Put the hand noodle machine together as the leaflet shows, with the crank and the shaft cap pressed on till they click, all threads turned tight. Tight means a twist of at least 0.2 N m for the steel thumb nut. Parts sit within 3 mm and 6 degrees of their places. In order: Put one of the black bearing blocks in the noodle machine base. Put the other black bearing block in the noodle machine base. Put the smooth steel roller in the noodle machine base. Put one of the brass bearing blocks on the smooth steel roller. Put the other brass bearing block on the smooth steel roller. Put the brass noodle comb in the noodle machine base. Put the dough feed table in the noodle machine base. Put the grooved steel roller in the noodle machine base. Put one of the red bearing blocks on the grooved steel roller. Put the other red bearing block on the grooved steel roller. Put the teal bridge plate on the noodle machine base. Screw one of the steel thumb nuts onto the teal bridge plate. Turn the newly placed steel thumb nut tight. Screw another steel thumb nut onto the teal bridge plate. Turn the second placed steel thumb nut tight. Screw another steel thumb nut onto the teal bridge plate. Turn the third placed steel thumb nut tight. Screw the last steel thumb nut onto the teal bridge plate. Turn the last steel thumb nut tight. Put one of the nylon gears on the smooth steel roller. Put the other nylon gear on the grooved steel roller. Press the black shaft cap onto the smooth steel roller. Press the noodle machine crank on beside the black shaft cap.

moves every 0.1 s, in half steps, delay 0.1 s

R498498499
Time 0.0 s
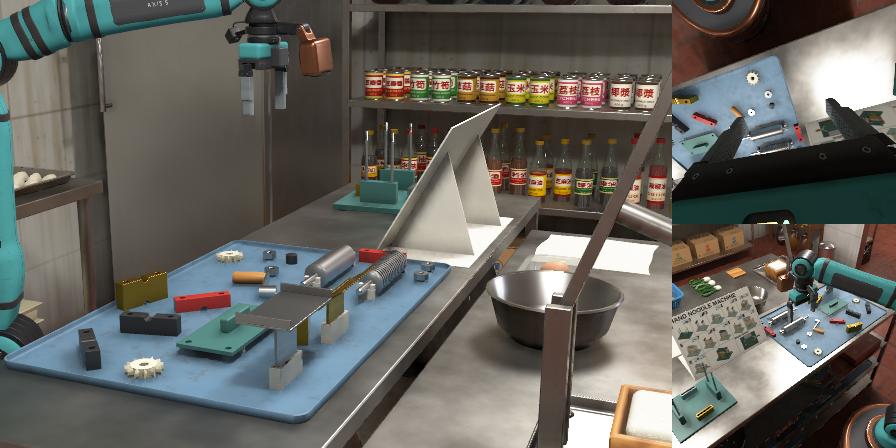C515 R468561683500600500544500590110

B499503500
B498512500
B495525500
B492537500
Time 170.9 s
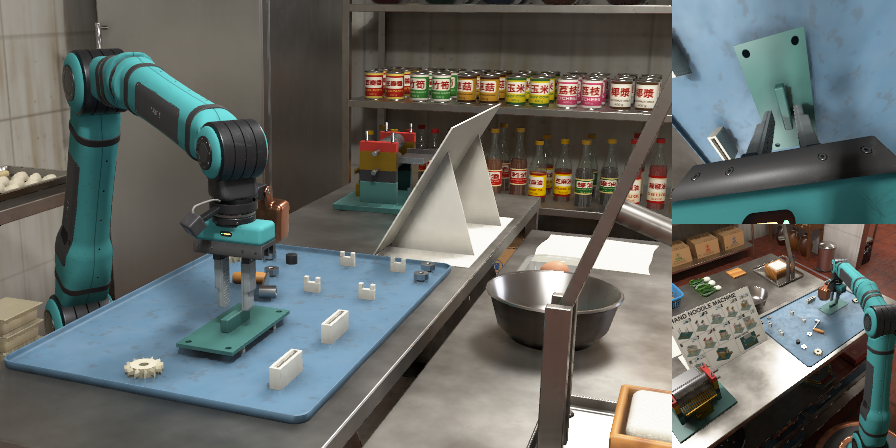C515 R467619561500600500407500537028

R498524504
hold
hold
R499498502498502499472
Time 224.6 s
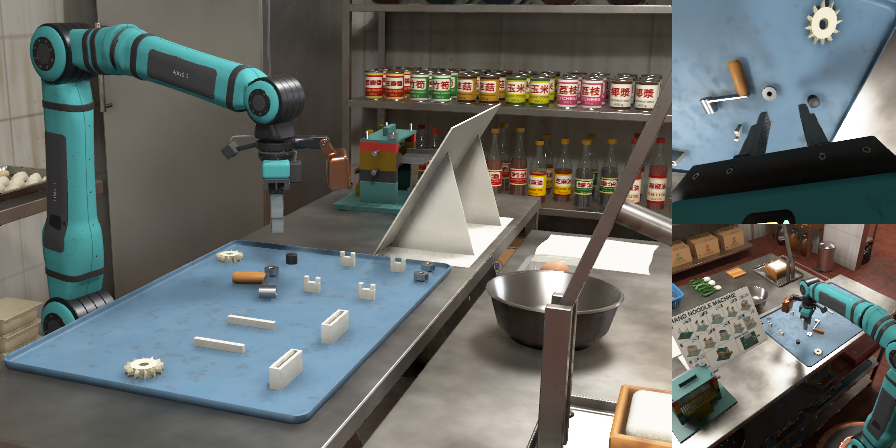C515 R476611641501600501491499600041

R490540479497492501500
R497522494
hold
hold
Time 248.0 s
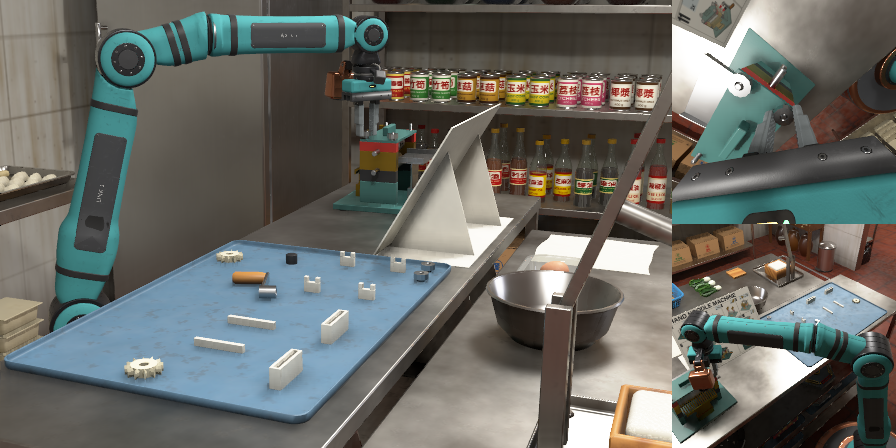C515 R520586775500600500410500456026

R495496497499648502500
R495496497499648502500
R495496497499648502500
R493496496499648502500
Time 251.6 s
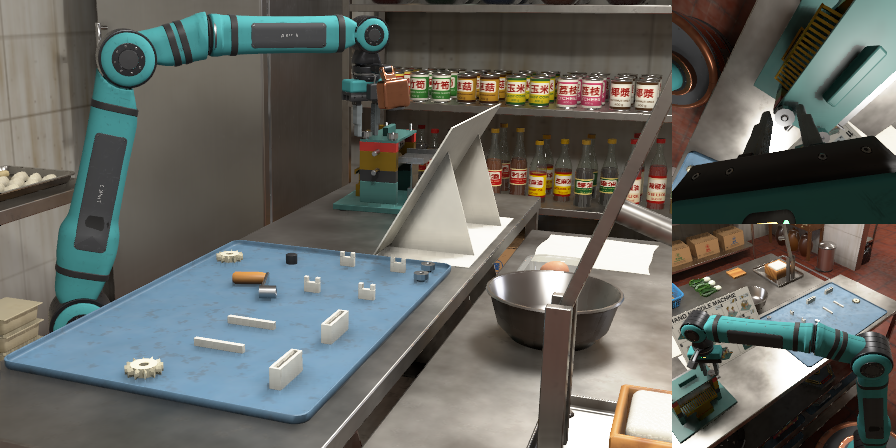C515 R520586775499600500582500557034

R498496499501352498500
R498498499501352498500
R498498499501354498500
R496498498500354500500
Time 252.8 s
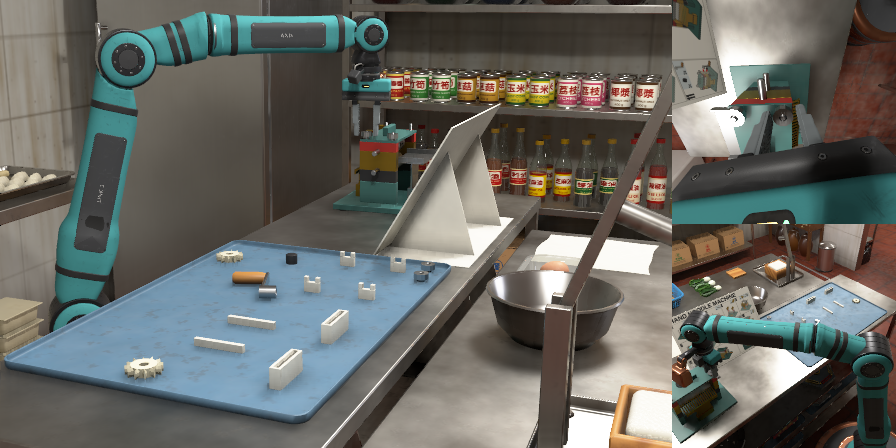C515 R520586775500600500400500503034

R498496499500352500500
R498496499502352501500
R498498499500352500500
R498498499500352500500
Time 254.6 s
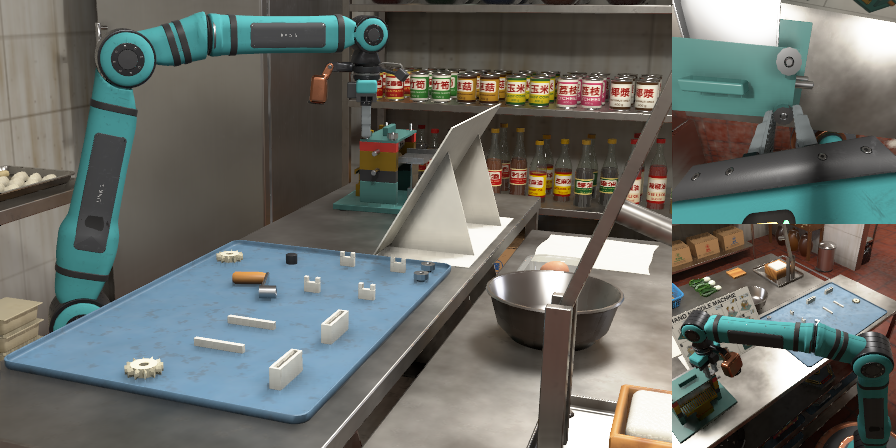C515 R520586775500600500490500401025

R496498498500646500500
R496498498499648502500
R497496496499648502500
R497496496499648502500
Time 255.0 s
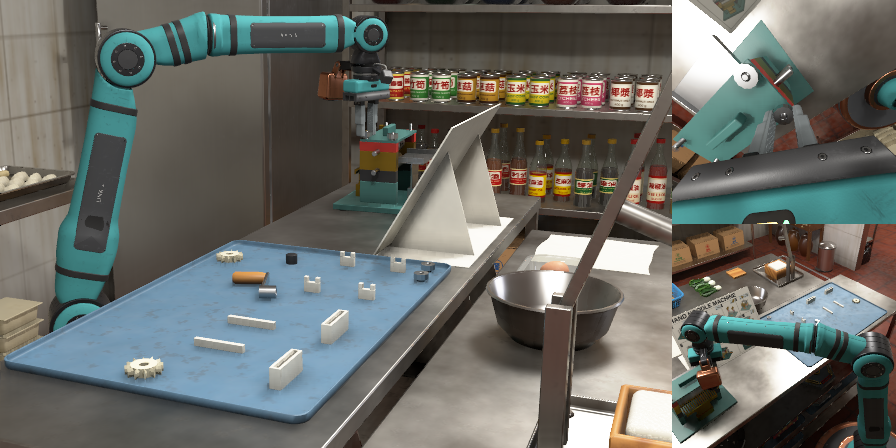C515 R520586775500600500421500438025

R496496495499648502500
R496496495500648500500
R495496497500648500500
R493496496499648502500
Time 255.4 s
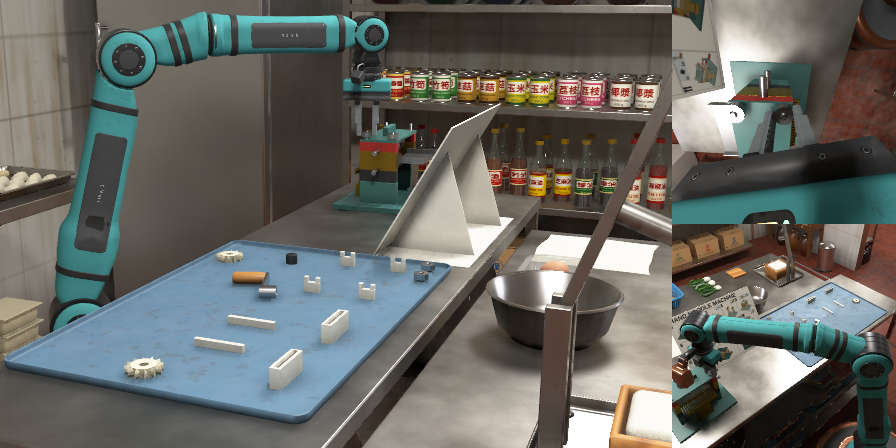C515 R520586775500600501401500517025

R493496496499650502500
R493496496499650502500
R493496496499648502500
R493496496499648502500
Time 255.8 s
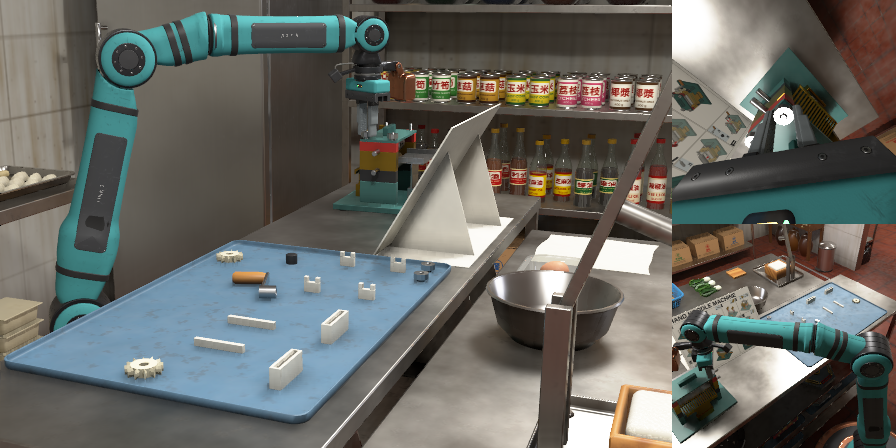C515 R520586775500600501447499585025

R492496498499648502500
R492496498499648502500
R492496498499648502500
R491496500499648502500
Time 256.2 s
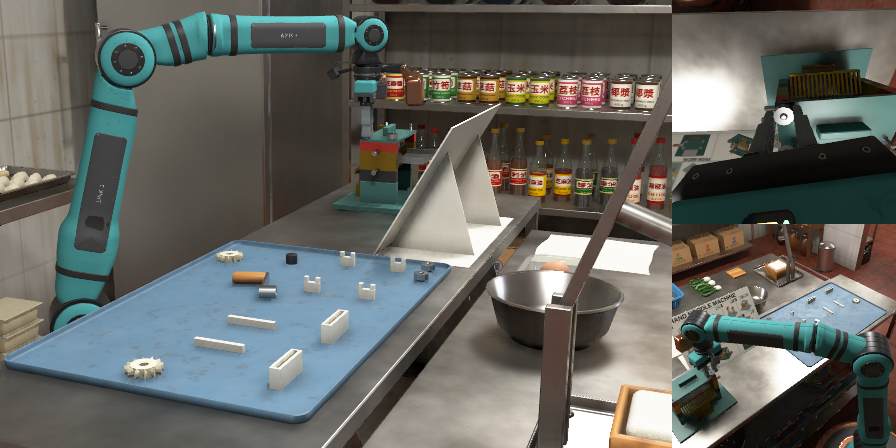C515 R520586775501600501527499596025

R491496500499648502500
R493496501501648503500
R493496501501648503500
R493496501501648503500
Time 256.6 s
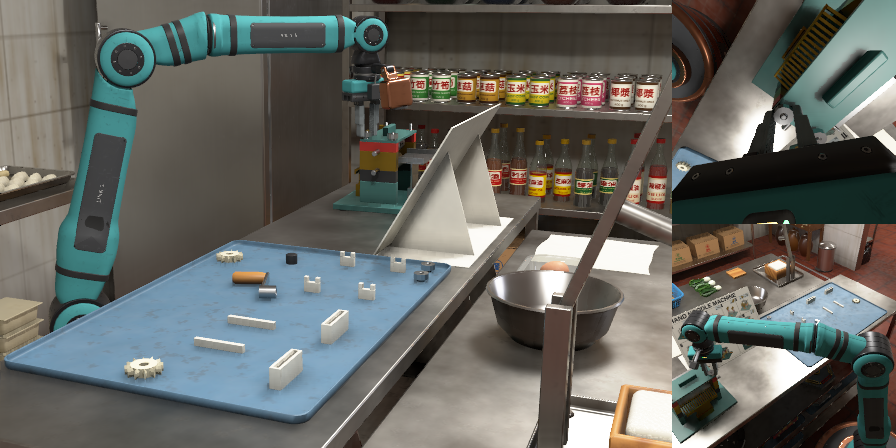C515 R520586774501600500590499545025

R493496501501648503500
R495496502501648503500
R495496502501648503500
R495496502502640501500
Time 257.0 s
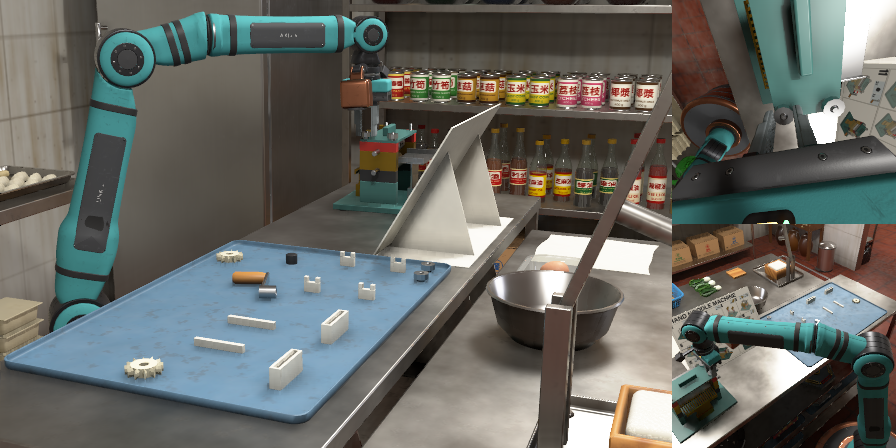C515 R520586774501600499593499464025

R495496502502602501500
R496496500502558501510
R496496500502524501509
hold
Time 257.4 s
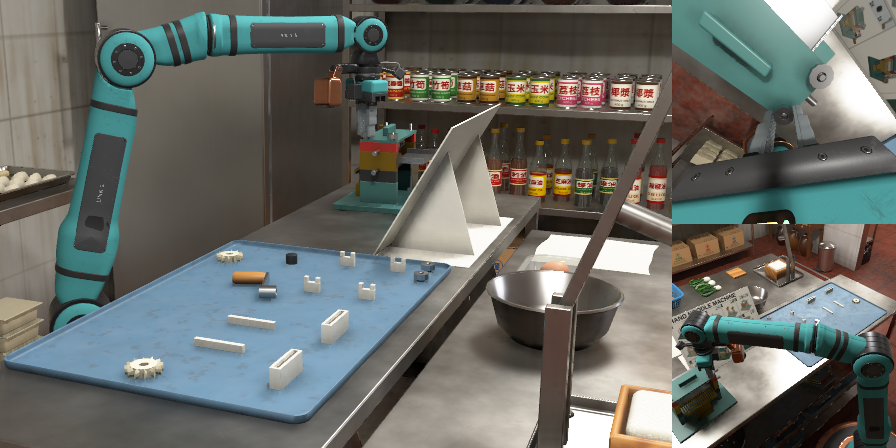C515 R520587775500600499554499416033

R498496499
R498496499502492501500
R498496499500454500500
R498498499500412500500
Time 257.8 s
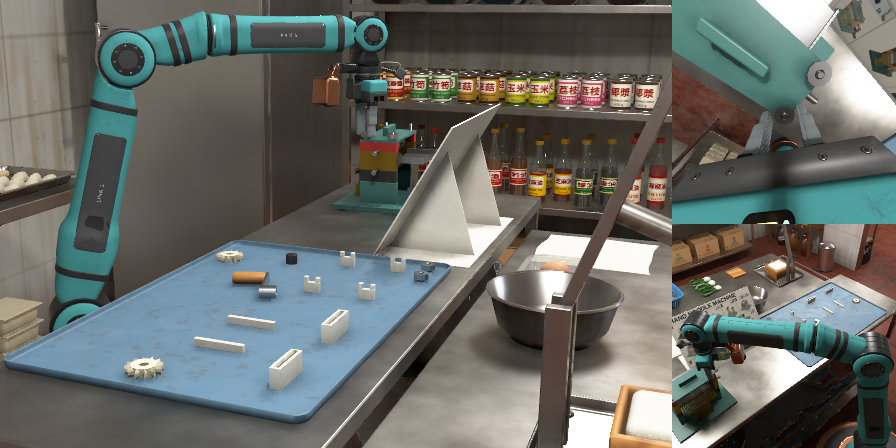C515 R520586775500600500551500414034

R497498501500378500500
R497498501500364500500
R496496500501358498500
R496496498501358498500
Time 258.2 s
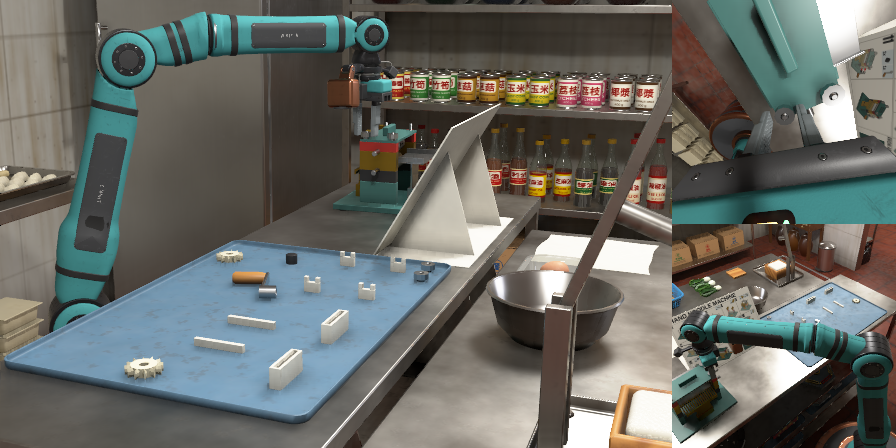C515 R520586775499600500590501456034

R496496498501358498500
R496498498500358500500
R498498499500356500500
R498496499500356500500
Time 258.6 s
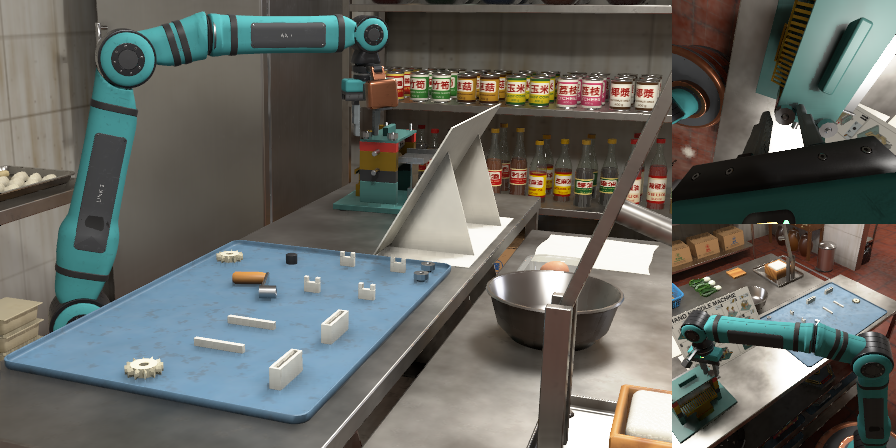C515 R520586775500600500594500534034

R498496499501356498500
R496496498501358498500
R496498498501358498500
R496498498500358500500
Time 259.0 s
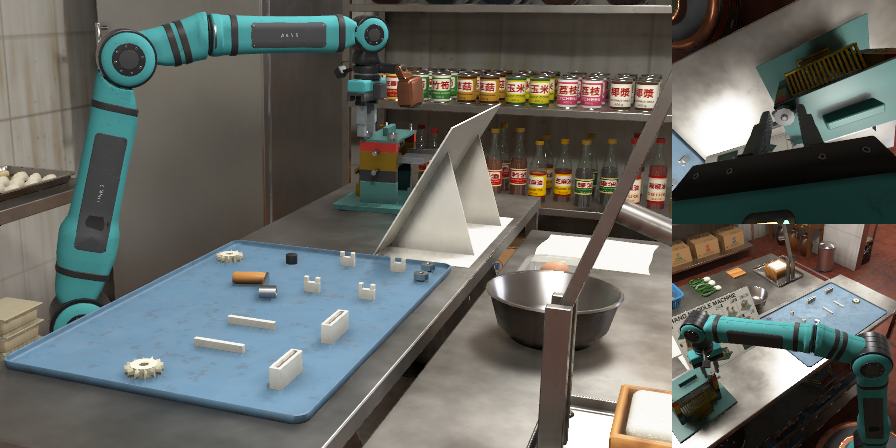C515 R520586775500600500540500592034

R497498501502358501500
R497496501502358501500
R498496499502356501500
R496496498503356499500
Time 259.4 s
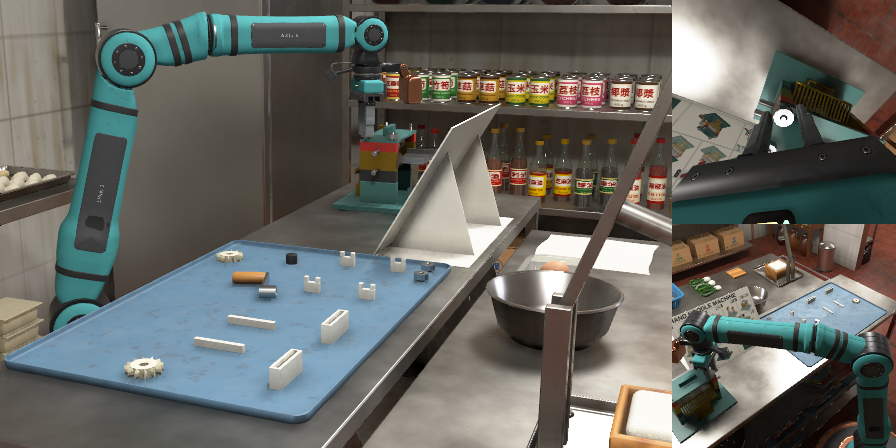C515 R520586775499600500462500593034

R496496498501356498500
R496498498501358498500
R498498499500358500500
R498498499500366500500
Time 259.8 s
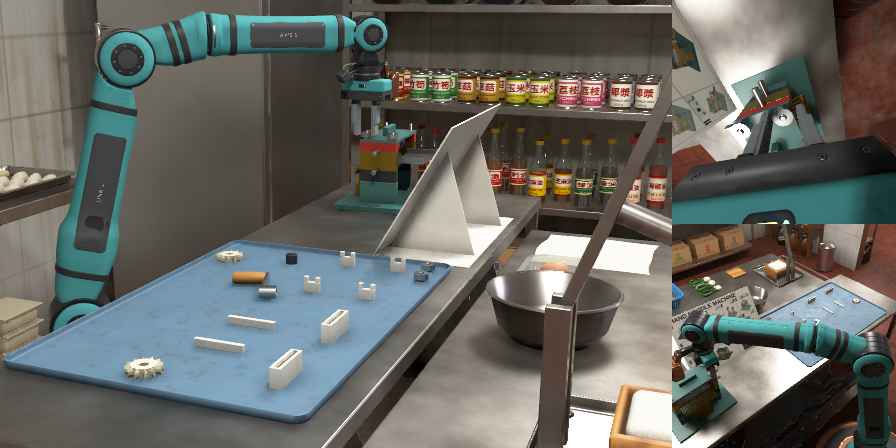C515 R520586775500600500407500536034

R498496499500402500500
hold
R496496498500478500500
R496498498499494502466
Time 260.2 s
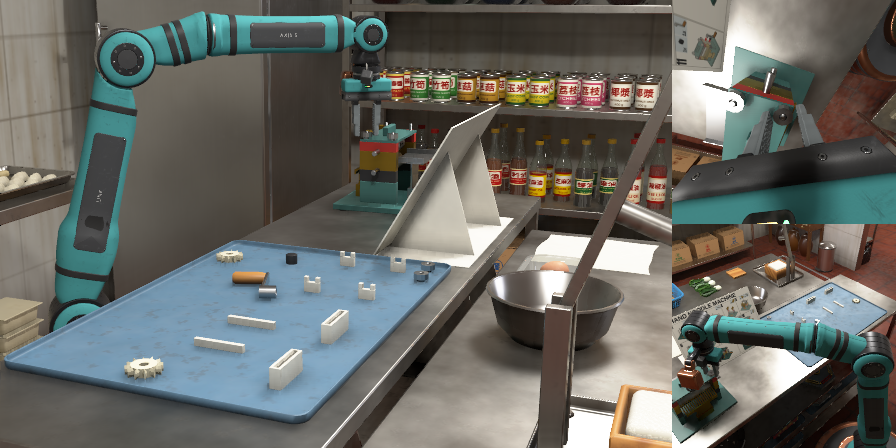C515 R520586775500600500403500477034

hold
hold
hold
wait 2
R494498499500542500500
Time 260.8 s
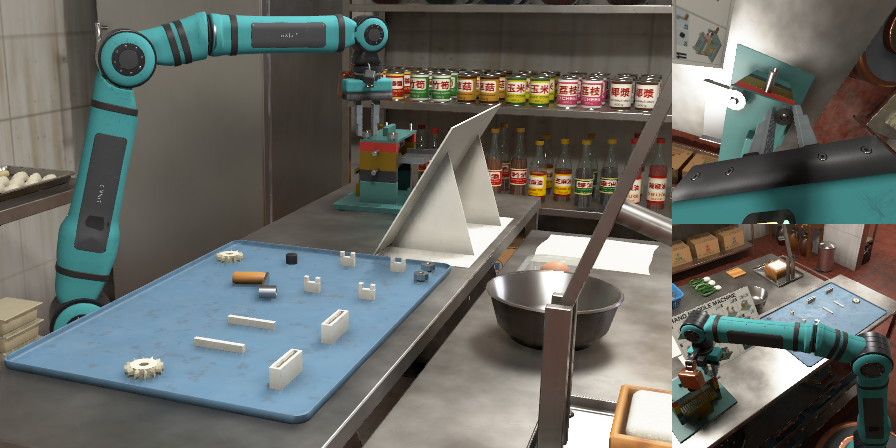C515 R520586775500600500404500474026

R494498499500584500500
R494498499500618500500
R494498499500630500500
R494498499500634500500
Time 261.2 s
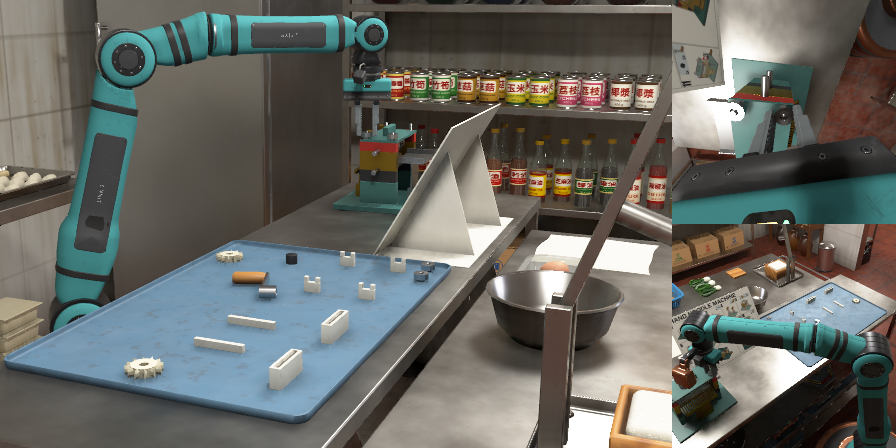C515 R520586775500600500400500508026

R494496499500634500500
R494496499500634500500
R494496499500634500500
R494496499500636500500
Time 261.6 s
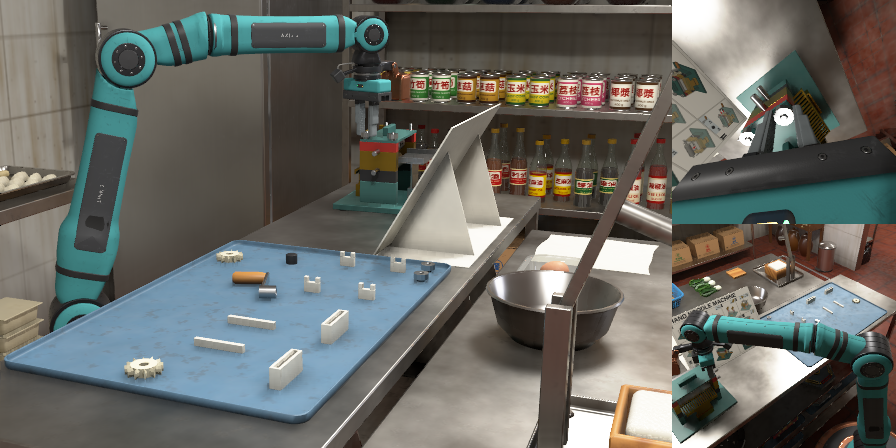C515 R520586775500600500433500574026

R494496499500636500500
R494496499500636500500
R494496499500634500500
R494496499499636502500
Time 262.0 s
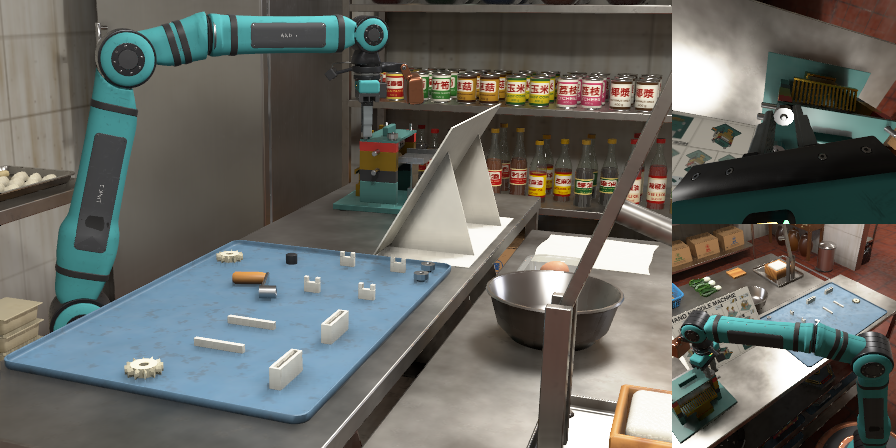C515 R520586775500600500501500600026

R496496498499628502500
R499496497500592500500
R497496496500552500500
hold
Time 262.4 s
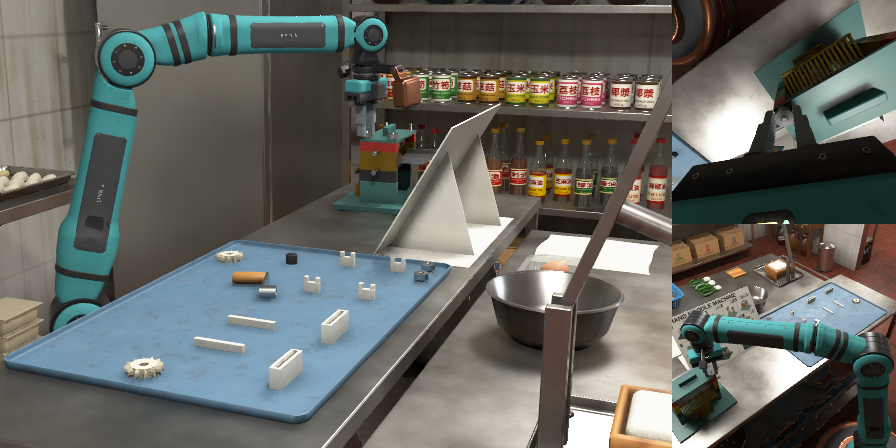C515 R520586775500600501565500576024

hold
hold
hold
R497496496497550501500
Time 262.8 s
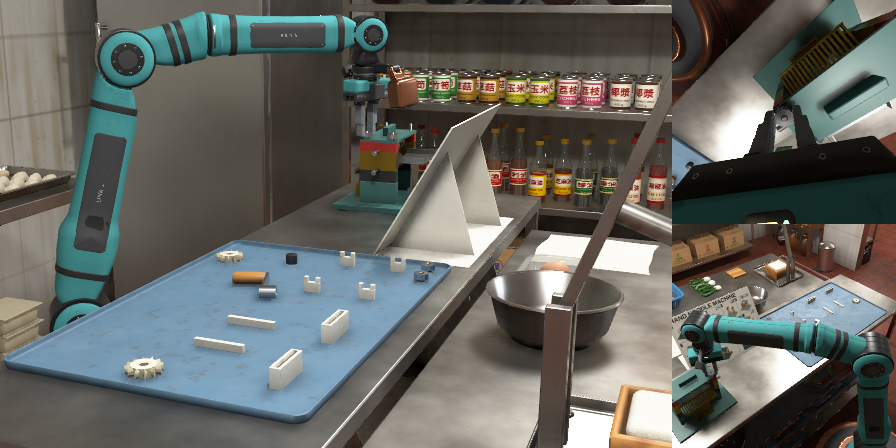C515 R520586775500600501571500571024

R497496496497588501500
R497496496499586502500
R496496495500556500500
hold
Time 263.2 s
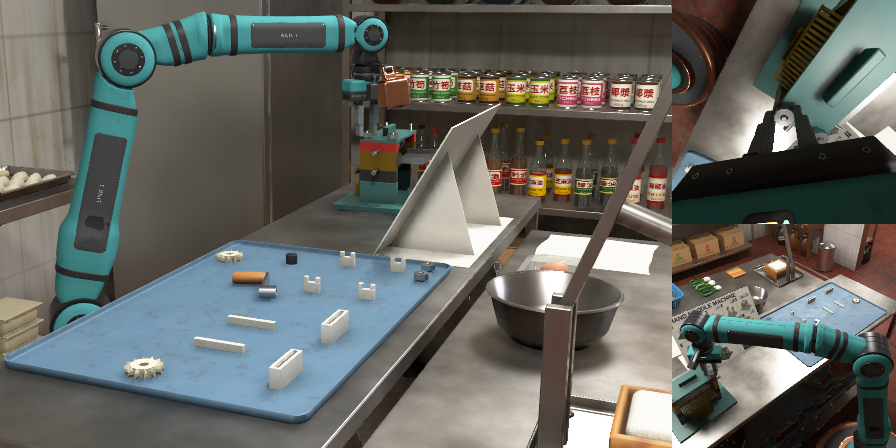C515 R520586775500600500590500544026

hold
hold
hold
R495496497499500502510
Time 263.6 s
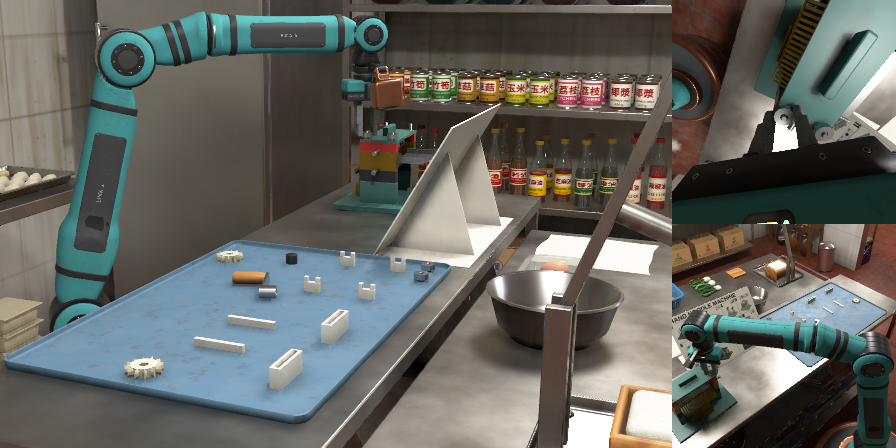C515 R520586775500600501594499534026

R495496497499500502509
hold
hold
hold
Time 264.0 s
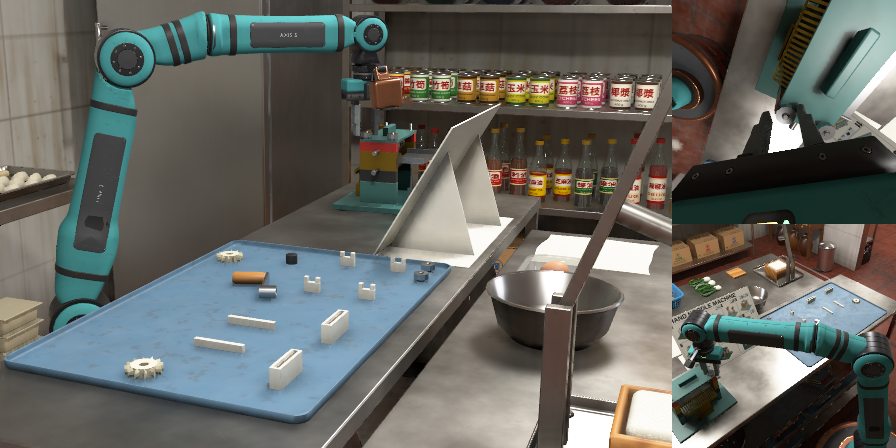C515 R520586774500600500594500534035

hold
R496476498
R494454495500496500500
R480432478500478500500
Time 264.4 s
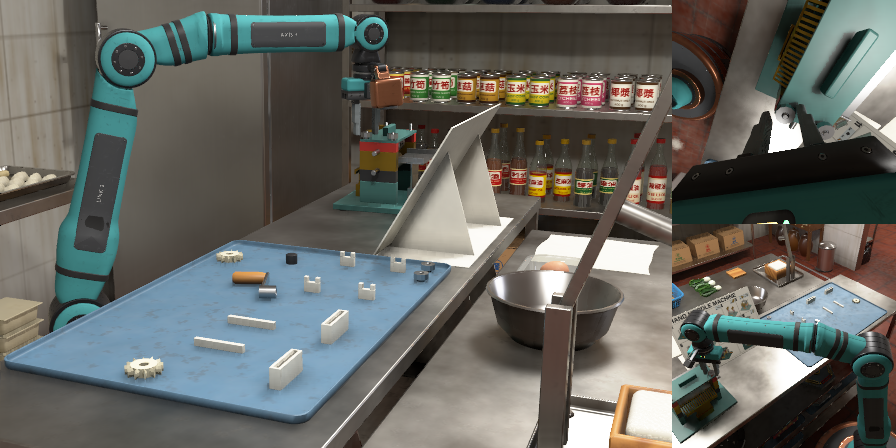C515 R520585774499600500594501534035

R462428456500458500500
R439452426501430498500
R424486404501410498500
R417516390501398498500
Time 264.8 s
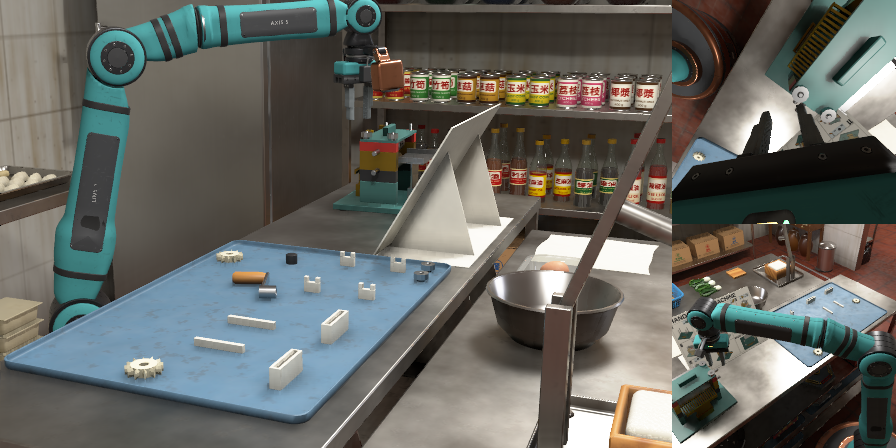C515 R514576767500600500582500557035

R418528383498394499500
R425532380498392499500
R434532376498392499500
R445534370500390500500
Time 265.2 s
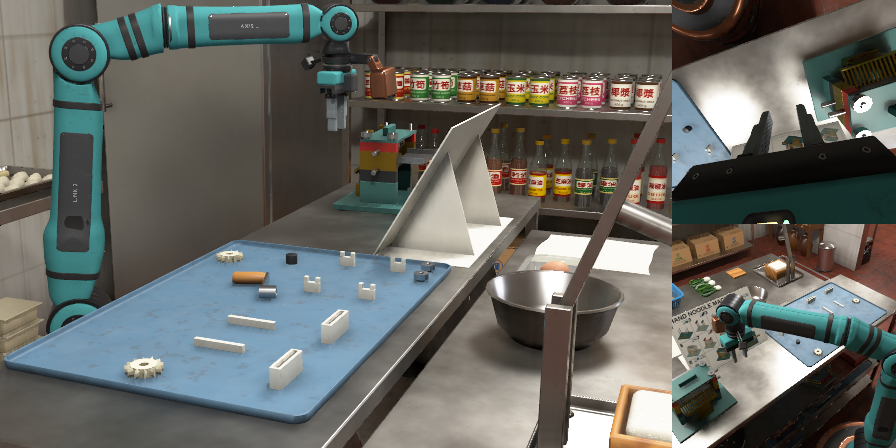C515 R501580748500600500536500593035

R457534365500390500500
R471534361500390500500
R484532357498392499500
R501532350498392499500
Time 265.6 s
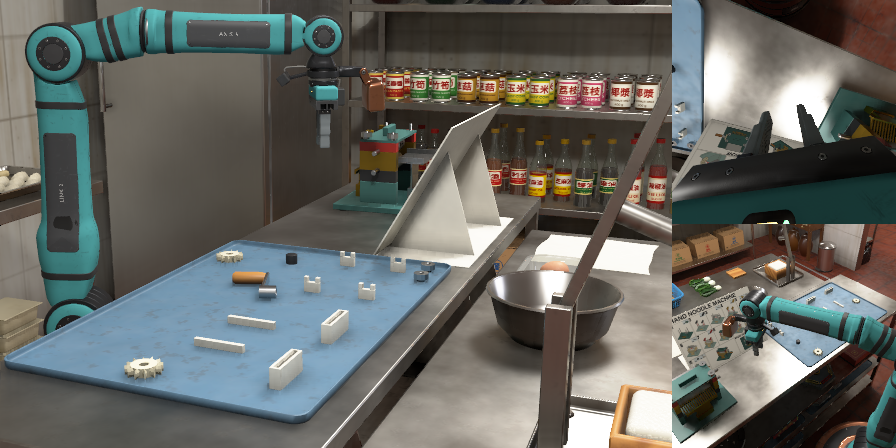C515 R495586726500600501475499597035

R515532345498392499500
R531532345498396499500
R544530345498402499503
R558528348498408499500
